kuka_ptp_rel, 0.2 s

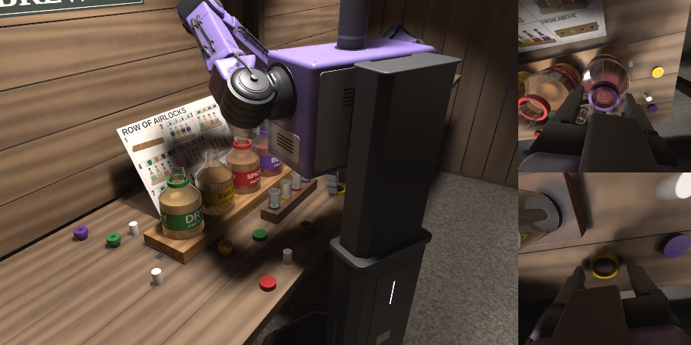R joints 101 40 33 135 -101 -61 87, 251 -184 25, -9 -5 -99, 48 -88 0, 78. L joints 124 2 49 96 -35 -64 90, 448 -23 198, 0 0 -100, 7 -100 0, 74. Torso joints 746. Base. Camera -607 601 671, 77 -43 -46, -49 -87 -1

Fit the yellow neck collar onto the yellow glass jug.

R: PTP_REL {A1 -0.20, A2 -0.25, A3 -0.05, A4 -0.30, A5 -0.23, A6 0.16, A7 0.14}
R: GRIP(37.9)
L: PTP_REL {A1 2.03, A2 0.80, A3 0.97, A4 0.21, A5 2.33, A6 -2.19, A7 -0.16}
